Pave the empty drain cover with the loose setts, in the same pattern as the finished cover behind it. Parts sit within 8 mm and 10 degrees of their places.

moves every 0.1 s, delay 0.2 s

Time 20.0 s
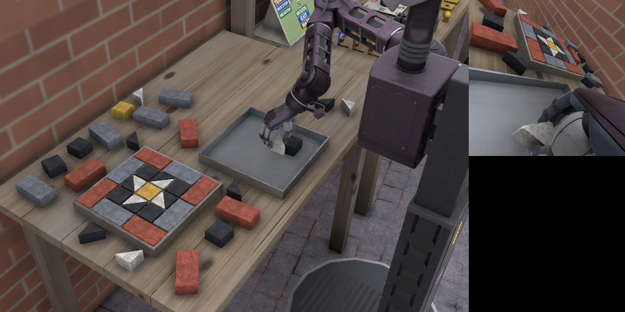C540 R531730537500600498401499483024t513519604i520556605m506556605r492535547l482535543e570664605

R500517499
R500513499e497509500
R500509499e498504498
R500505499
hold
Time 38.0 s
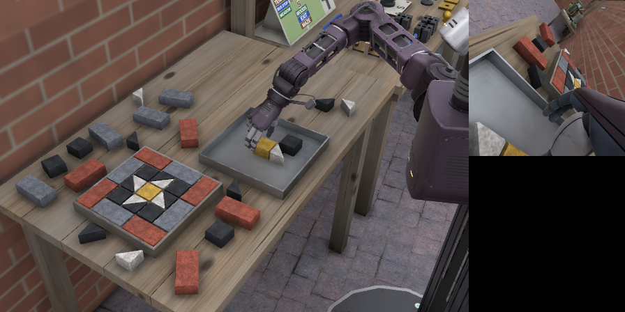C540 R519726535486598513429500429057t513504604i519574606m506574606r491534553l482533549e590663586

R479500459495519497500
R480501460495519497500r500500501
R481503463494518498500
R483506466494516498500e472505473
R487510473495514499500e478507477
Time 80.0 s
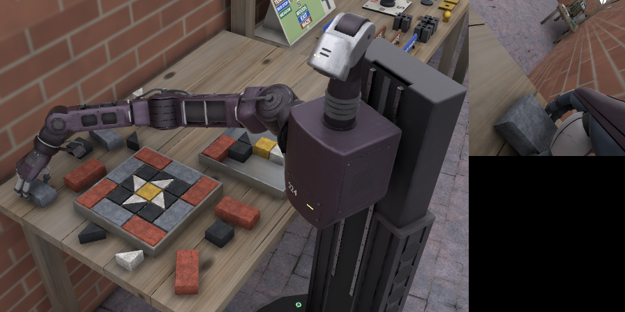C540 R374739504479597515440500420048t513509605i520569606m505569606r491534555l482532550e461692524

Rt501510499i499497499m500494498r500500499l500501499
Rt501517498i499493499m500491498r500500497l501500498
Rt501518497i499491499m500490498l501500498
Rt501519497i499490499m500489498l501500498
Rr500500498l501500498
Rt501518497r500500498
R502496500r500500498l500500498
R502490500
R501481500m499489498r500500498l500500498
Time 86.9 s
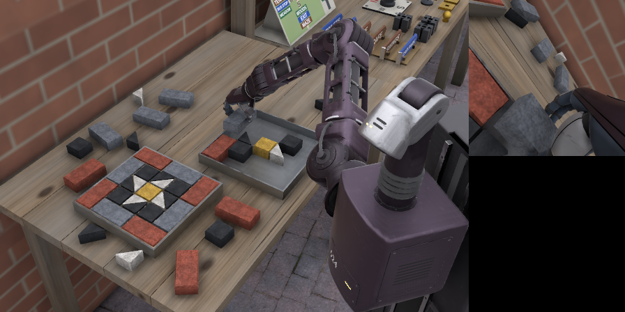C540 R507727566514597521417500556045t512511605i520568605m505568605r492536547l482535543e565642516

hold
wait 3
R498499498
hold
hold
hold
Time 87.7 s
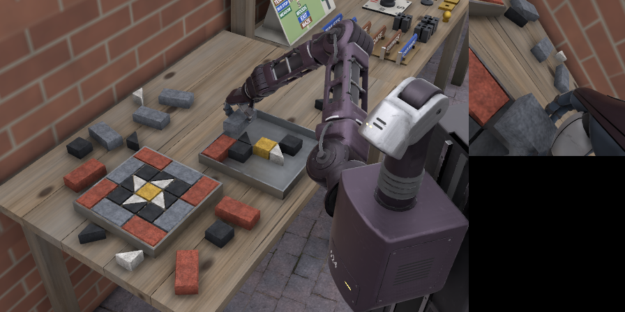C540 R506728566514597521417500556045t512511605i520568605m505568605r492536547l482535543e565642517

R500500497502500499500t502519497
R499504497
R499509497502500499500
R499512498
R499512498
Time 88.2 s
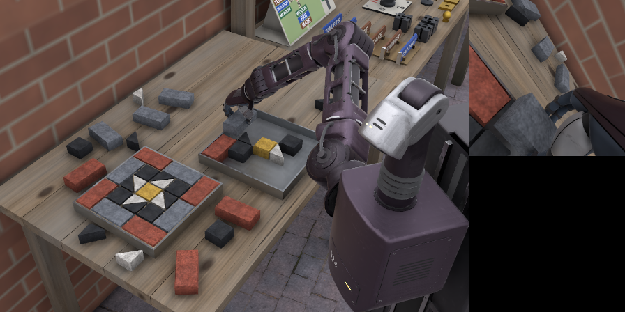C540 R506729565515596523417500556045t513510605i520568605m505568605r492536547l482535543e565644517

R500510498
R500505498
hold
hold
Rt499519497
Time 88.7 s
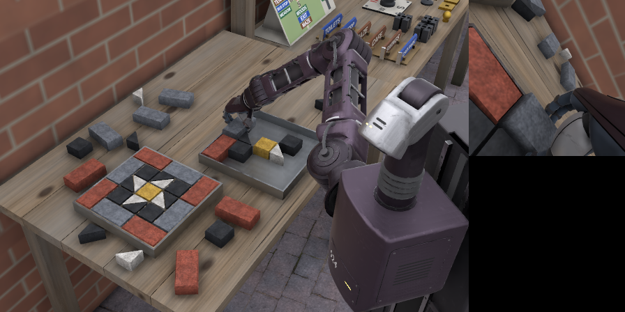C540 R506734565515596524417500556045t514510605i520568605m505568605r492536547l482535543e566649519

Re506508501
R500499499e513517502
Re516523502
Re515523501
Re515525500
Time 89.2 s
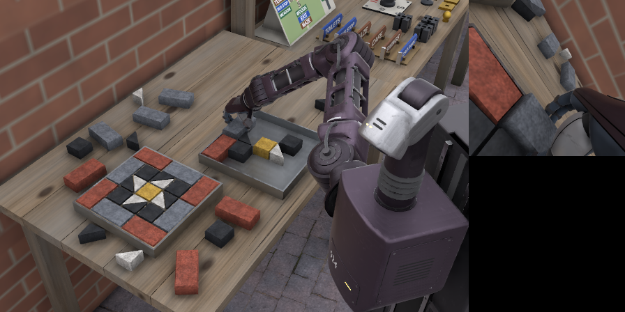C540 R506734565515596524417499556045t513510605i520568605m505568606r492536547l482535543e568652519

Re512525500
Re512527499
R500500499t500510499i500495500m500495499e508521499
Rt500499500i500499500m500499500e502512500
R500499498t500498500i500502500m500502500
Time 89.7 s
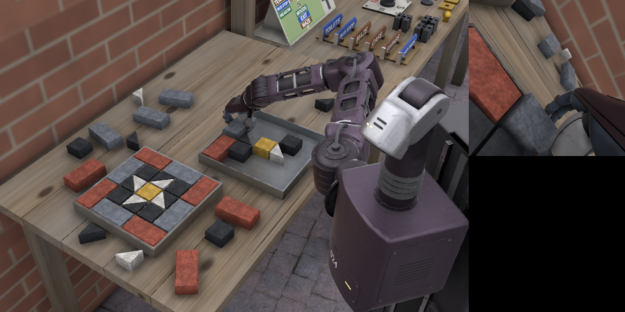C540 R506734565515596524417500556045t513510605i520568605m505568605r492536547l482535543e576665519

Rt500496500i500504500m500504500
R499495499500501500500t500495500i500506500m500506500r500500501l500500501
R499489499r500500503l500499503
R494484496499502500500r500499504
R485481491499503501500r500498506l501499504
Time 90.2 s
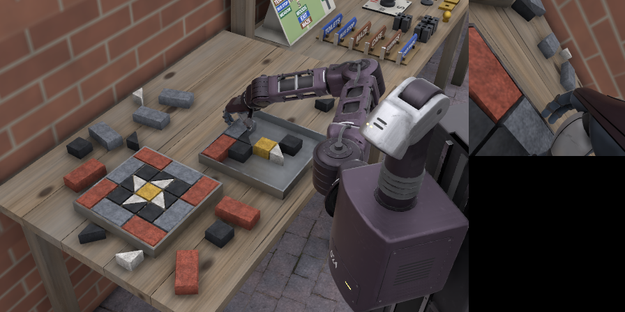C540 R506734565515596524417500556053t513506605i520572605m505572606r492536547l482535543e577667518

R472483485499505501500
R462488479498506501500t499500500r500499503l501499503
R455494476498507502500l500499502
R451498474498507502500t500501500r500500501e458510508
R450499471498508502500l500500501
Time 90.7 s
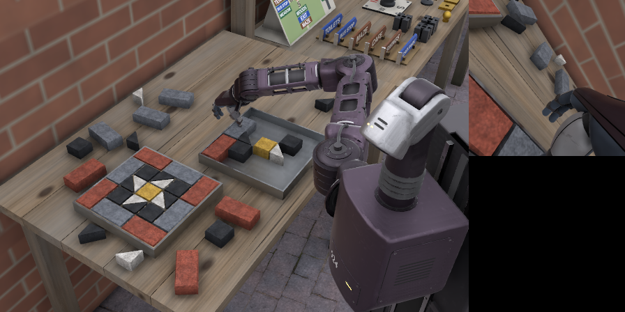C540 R497726560516597520421500562058t513504605i520574605m505574606r492534554l482533548e571665520

R451499468497508502500
R454499465498508502500
R456499462498508503500
R458499460498508503500
R460500458498508503500
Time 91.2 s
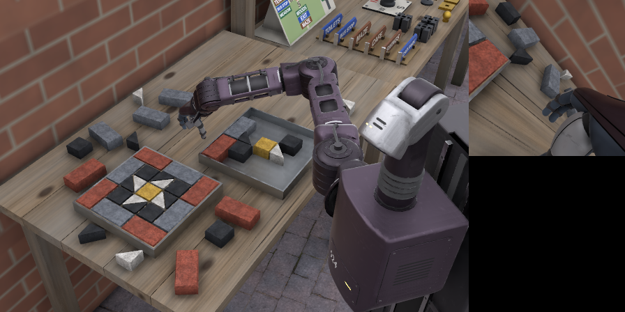C540 R472726546515598514430500572057t513504605i520574605m505574606r492534555l482533550e550669523

R469500464498506502500
R482500476
R492499488499502501500
R495499492
R495499492500501500500
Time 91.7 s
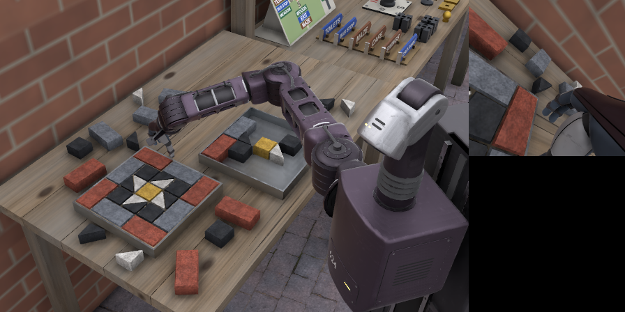C540 R455726529512599510439500579057t513505605i520574605m505574606r492534555l482533550e530670520

R495499491500501500500
R495499491
R495500491500501501500
R495500492500502501500
R494501491499502500500
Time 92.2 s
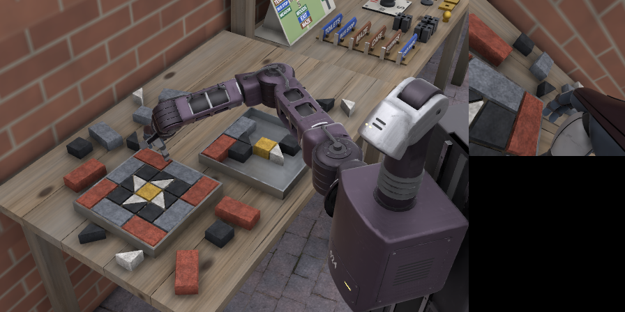C540 R452726525512599509441500580057t513505605i520574605m505574606r492534555l482533550e527670519

R494501490499501500500
R494500491
R489498484500503501500
R480498470499506502500
R473499456498507503500
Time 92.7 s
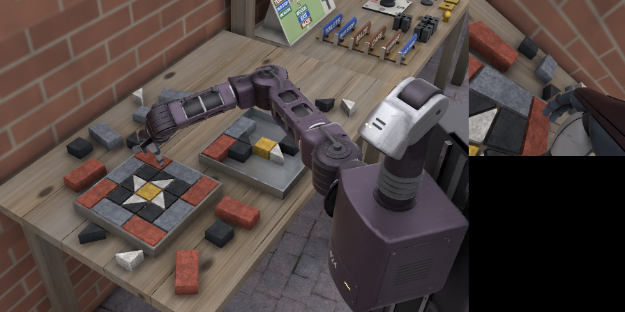C540 R449726521511599508442500582057t513505605i520574605m505574606r492534555l482533550e523671518

R469497449499508503500e453472469
R469496449499509503500e453474464
R472498451499509503500e458482462
R473500450498508503500e460488459
R473500450498507503500e463492457
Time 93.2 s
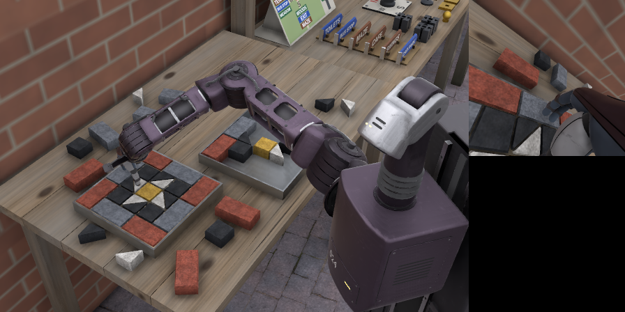C540 R436725502508600504453500588057t513505605i520574605m505574606r492534555l482533550e504661506

R474501451498507503500e467496456
R476503454499507503500e470498454
R479508461499507503500
R483512470499505502500
R489514480499504502500
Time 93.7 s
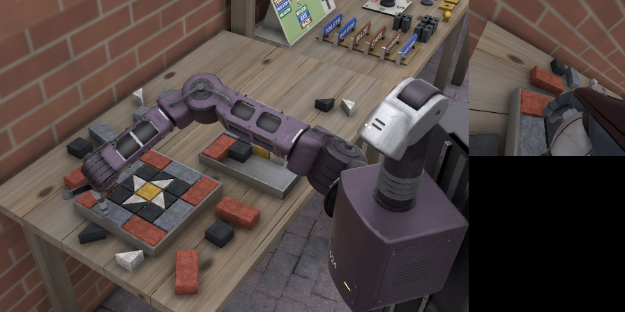C540 R422726478503600501465500594057t513505605i520574605m505574606r492534555l482533550e486657485

R496512489
R500508495500501501500
R501504499
hold
hold
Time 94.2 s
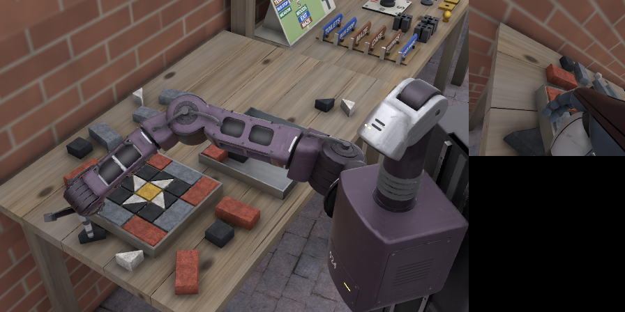C540 R416732468501600500471500596057t513505605i520574605m505574606r492534555l482533550e480662474

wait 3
R502498500
hold
R502499500
hold
hold
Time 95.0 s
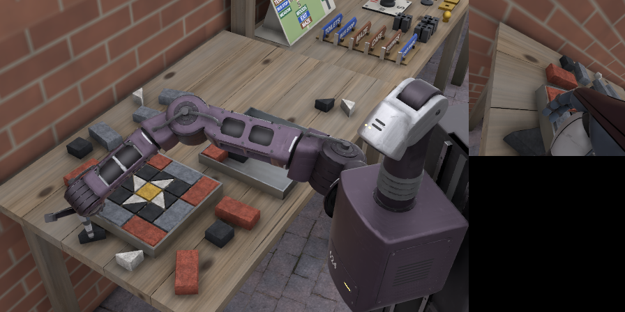C540 R416733469501600500471500596057t513505605i520574605m505574606r492534555l482533550e480662474

Rt500510500i500494500m500495500
hold
Rt500504500i500495500m500495500
Rt500503500i500495500m500495500
Rt500501500i500499500m500499500
Rt500507499i499496500m500496499r500500499l500500499
Rt500502499i499498500r500499500l500500499
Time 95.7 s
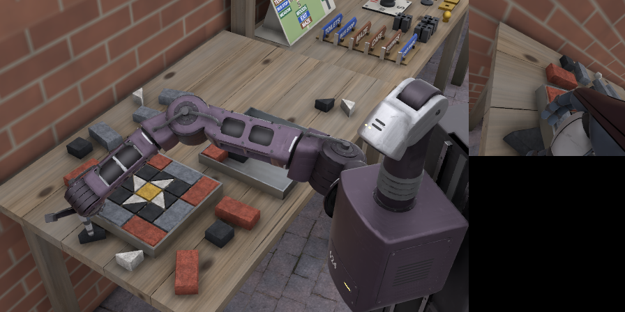C540 R416733469501600500471500596041t513513605i520567605m505567606r492534555l482533550e480662474

Rt500509499i499494500m500494499r500500499
Rt500498500i500499500m500499500r500500501l500500501
hold
hold
R501508499
